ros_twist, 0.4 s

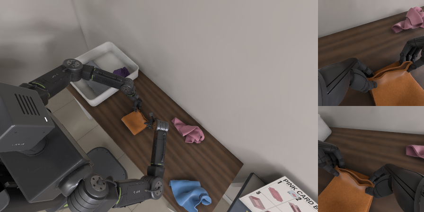R 487 -67 838, -43 59 -69, 84 -2 -55, 3, tips 11 32 105, 18 48 105, 3 46 105, -10 43 103, -23 43 92. L 501 40 838, -53 -44 -73, -83 9 55, 3, tips 12 -31 105, 17 -47 105, 4 -47 106, -10 -41 102, -23 -42 92. Base. Camera 188 -304 1828, 40 24 -89, 70 -70 13

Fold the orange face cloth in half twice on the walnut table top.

right_twist: {linear: {x: 0.013, y: 0.001, z: -0.006}, angular: {x: 0.00, y: 0.00, z: 0.00}}
right_gripper: {position: 0.000}
right_thumb: {thumb_x: 0.000, thumb_y: 0.000, thumb_z: 0.000}
right_index: {index_x: 0.000, index_y: 0.000, index_z: 0.000}
right_middle: {middle_x: 0.000, middle_y: 0.000, middle_z: 0.000}
right_ring: {ring_x: 0.000, ring_y: 0.000, ring_z: 0.000}
right_little: {little_x: 0.000, little_y: 0.000, little_z: 0.000}
left_twist: {linear: {x: 0.009, y: 0.002, z: -0.006}, angular: {x: 0.00, y: 0.00, z: 0.00}}
left_gripper: {position: 0.000}
left_thumb: {thumb_x: 0.000, thumb_y: 0.000, thumb_z: 0.000}
left_index: {index_x: 0.000, index_y: 0.000, index_z: 0.000}
left_middle: {middle_x: 0.000, middle_y: 0.000, middle_z: 0.000}
left_ring: {ring_x: 0.000, ring_y: 0.000, ring_z: 0.000}
left_little: {little_x: 0.000, little_y: 0.000, little_z: 0.000}
cmd_vel: {linear: {x: 0.000, y: 0.000}, angular: {z: 0.000}}
